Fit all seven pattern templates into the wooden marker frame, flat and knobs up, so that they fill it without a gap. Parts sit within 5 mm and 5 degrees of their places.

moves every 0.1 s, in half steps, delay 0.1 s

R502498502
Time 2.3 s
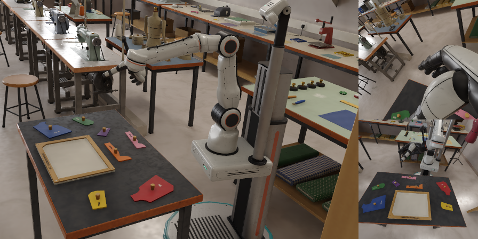C523 R438637696430553547563516576136t521485675i530648677m506649678r482650673l460647646e558587677

B502497500
B506487500
R498500502 B511475500
R496502506 B516463500
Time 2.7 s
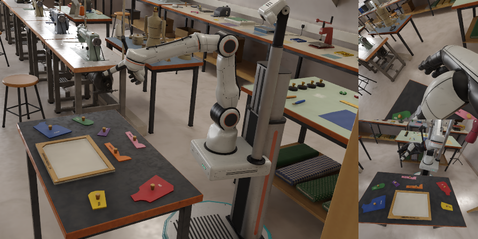C523 R434637700429553548563516576136t521484675i530648677m506649678r482650673l460647646e554587681

B520455500
B523449501
B525445501
B525445500
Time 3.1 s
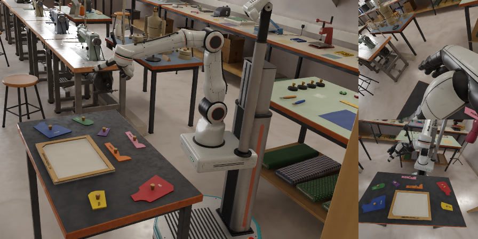C523 R418637717430553547563516576136t521484675i530648677m506649678r482650673l460647646e538587698

B524446500
B521452500
B518460500
B513471500
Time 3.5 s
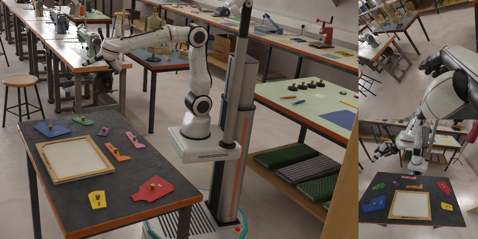C523 R402638735430553547563516576136t521484675i530648677m506649678r482650673l460647646e522587715

B508482500
hold
hold
hold
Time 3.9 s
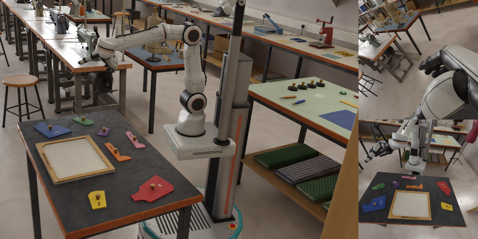C523 R399637738430553547563516576136t521484675i530648677m506649678r482650673l460647646e519587719

hold
hold
R502500502
R502508500e500510500
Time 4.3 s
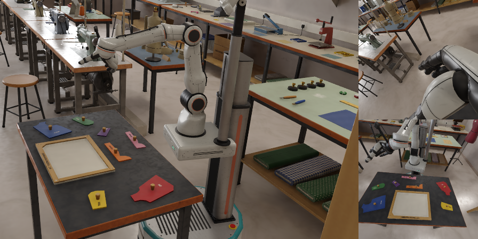C523 R399638738430553547563516576136t521484675i530648677m506649678r482650673l460647646e519587719

R502522500e500524500
R500536502e500536500
R500546502e498540500
R502550502e498542500
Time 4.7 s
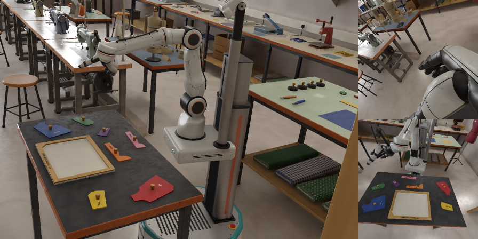C523 R399645738430553547563516576136t521484675i530648677m506649678r482650673l460647646e518594719

R502544500e500542500
R502542500e500542500
R502538500e500540500
R502538502e500540500
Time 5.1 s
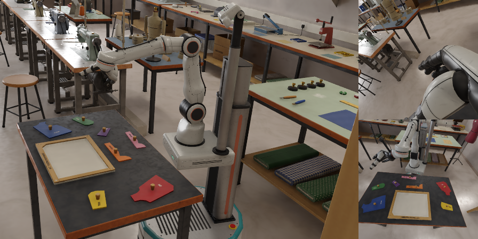C523 R399655738429553547563516576136t521484675i530648677m506649678r482650673l460647646e518603719

R502538502e500542500
R500540502e500542500
R500540500e500542500
R502538500e500542500
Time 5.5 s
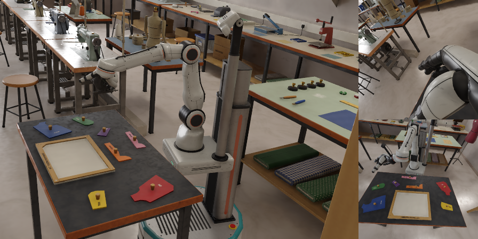C523 R399664738429553547563516576136t521484675i530648677m506649678r482650673l460647646e518612719

R502526502e502540500
R502512502e502524500
hold
hold
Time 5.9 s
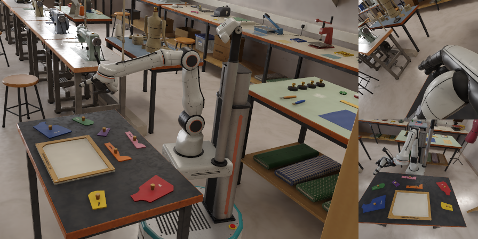C523 R399668738429553547563516576136t521484675i530648677m506649678r482650673l460647646e519617719

R500502500
hold
hold
Ri499500500m500496500
Ri497500500m500472496r500482502l500495503
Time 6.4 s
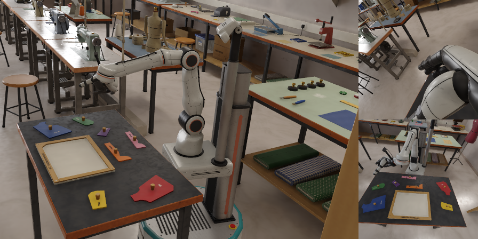C523 R399668738430553547563516576136t521484675i530648677m506649678r482650673l460647646e519617719

Ri494500500m501433475r500445491l503462510
Ri493500499m502424442r502415453l509421491
Rm503450437r504432429l510418449
Rm502483458r502472440l505454435
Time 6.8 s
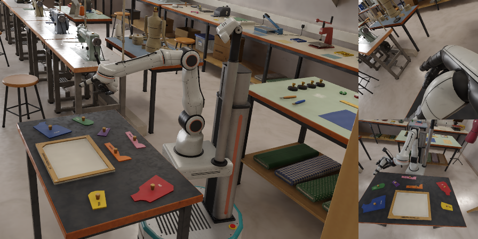C523 R399668738429553547563516576101t521484675i523645677m507569633r484570642l467580647e519617719

Rm501497485r501496470l500492456
Rm500500496l500504485
Rt500501500i500501500r501500495l501501493
R502500496502498496500t500506501i500495500m500500499
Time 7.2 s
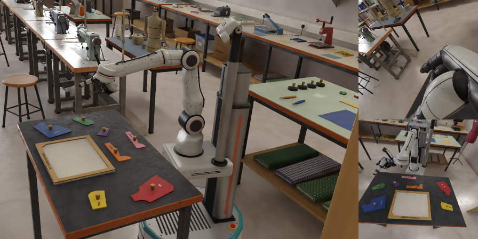C523 R399668738430553547563516576097t521484675i522643678m509562606r485557596l469556589e519617719

R503502486507494490500t500511501i500490500
R505506474511490485500t500515501i500488500
R506510464513486479500t500513501i500489500
R506510458515482477500t499512500i499488500
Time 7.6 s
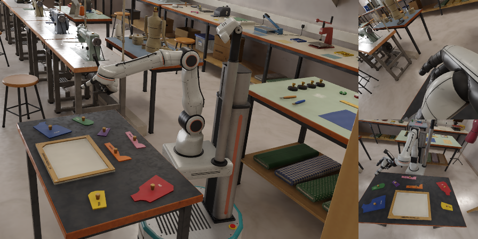C523 R400669734432557546560506580076t522499677i522631678m509562606r486557594l470555585e517618718

R506510454517480475500t500512500i500489500
R509510452517480473500t500510500i500489500
R507512452517480475500t500510500i500489500
R509512452515478475500t500510500i500488500
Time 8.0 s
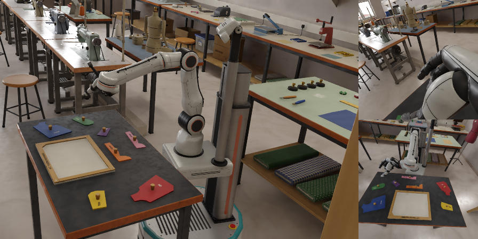C523 R401672723437564544546485587055t522513677i522616678m509562606r486557594l470555585e516618715

R511510450515478475500t500509500i500488500
R511510448513476475500t500510500i500489500
R511512448513476475500t500510500i500494500
R511510448513476475500t500510500i500496500
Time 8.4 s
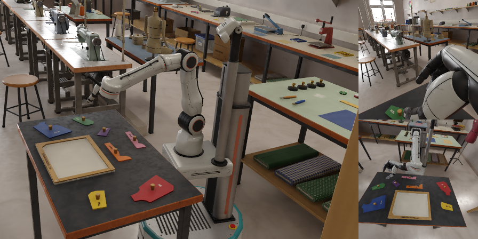C523 R404675712443571542525467591035t521525677i522602678m509562606r486557594l470555585e516618713

R513510449513476477500t500504499i500493499m500500499l500501499
R513510449511474477500t500500499i500499500m500501500l500501500
R515510449509474474500t500501500m500500501
R517510447509474474500m500500501
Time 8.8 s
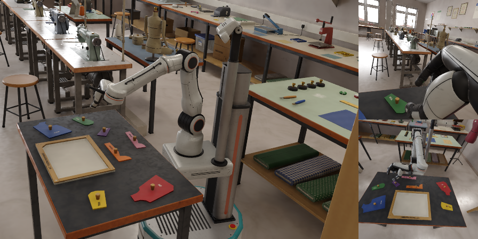C523 R406678700450577539501455589028t521531676i522598678m509562605r486557594l469556584e517618712

R517508445509472476500
R517508445509472476500t500501500
R519508447507472476500
R521510445507472476500
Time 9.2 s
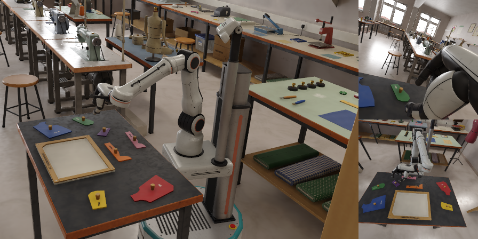C523 R410680687458583537474450583026t521533677i522600678m509562606r486557594l469556585e519618711

R523510445507472478500
R523508445505470478500
R525508445503470478500
R525508445503470478500
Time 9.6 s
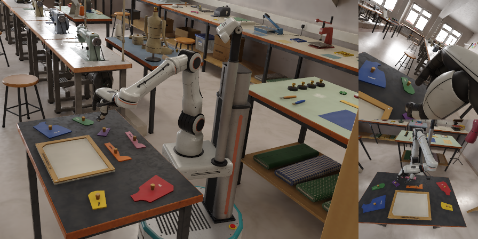C523 R415683675465588533449452572026t521533677i522600678m509562606r486557594l469556585e521618711

R527510443503468476500
R527508445503468478500
R529508445501468478500
R529508447499468478500
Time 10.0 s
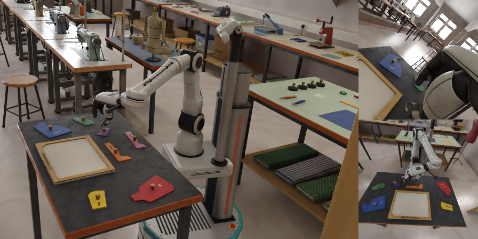C523 R421686662473591530426460555026t521533677i522600678m509562606r486557594l469556585e523617712

R531506448499468480500
R531506448499468480500
R533508448499468480500
R522504465497478486500
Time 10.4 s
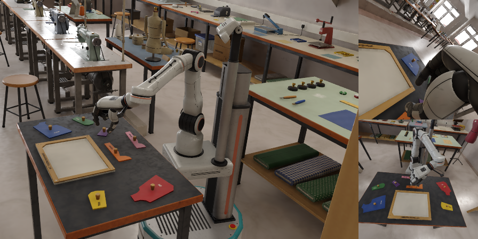C523 R428688649481595526410473534026t521533677i522600678m509562606r486557594l469556585e524617713

hold
R502498502
hold
hold
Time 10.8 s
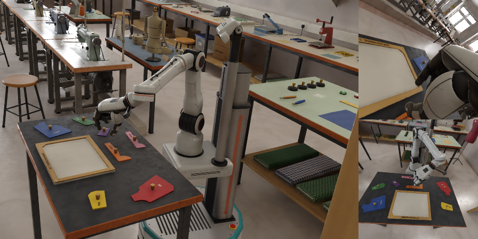C523 R431689646484596524407477529026t521533677i522600678m509562606r486557594l469556585e525617714

hold
hold
R500498504
hold
hold
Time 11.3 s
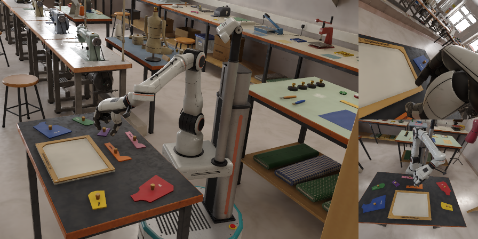C523 R431688646484596524407477529026t521533677i522600678m509562606r486557594l469556585e525617714

R515502481500486492500
R530506458499472484500
R537508450499466480500
R535508452497466480500
